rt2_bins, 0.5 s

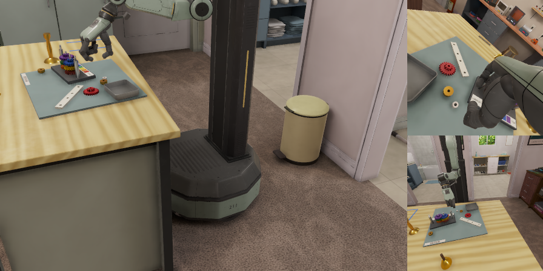R 499 -31 832, -1 6 -100, 98 18 1, 24, tips 22 26 129, 22 85 130, 8 53 86, -14 49 76. Base. Camera 820 1522 1418, -40 -76 -52, -89 45 2

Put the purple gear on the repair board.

0 184 63 161 129 128 129 203 128 128 128 128 128 128 128 128 129 128 128 129 128 128 128
